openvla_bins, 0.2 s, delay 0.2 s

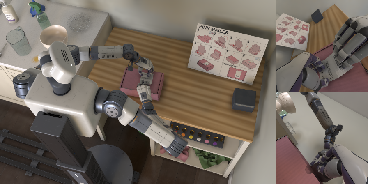R 27 -50 1782, 9 -54 84, -37 -80 -47, 0, tips 16 39 124, 21 51 126, 5 51 124, -13 46 121, -27 50 109. L 45 -111 1834, -2 52 86, -100 -5 1, 27, tips 16 -25 125, 21 -67 125, 4 -67 125, -13 -68 121, -28 -70 109. Base. Camera 2399, -7 -52 -85

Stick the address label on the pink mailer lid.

128 128 128 128 128 128 60 128 123 128 128 132 128 128 130 128 128 131 128 129 131 128 128 128 128 128 128 128 68 128 127 127 128 128 128 128 128 128 128 128 128 128 128 128 128 128 128
